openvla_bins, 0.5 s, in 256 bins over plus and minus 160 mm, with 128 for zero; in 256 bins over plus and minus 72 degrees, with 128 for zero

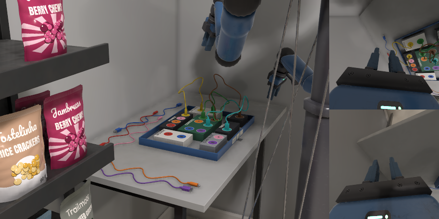R 511 -69 1997, -10 75 66, -66 45 -61, 32. L 192 -291 1925, -25 77 58, 30 63 -71, 30. Base. Camera 1468, -1 -95 -33

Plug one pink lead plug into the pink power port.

128 128 128 128 128 128 86 63 161 66 151 132 100 80 128 128 128
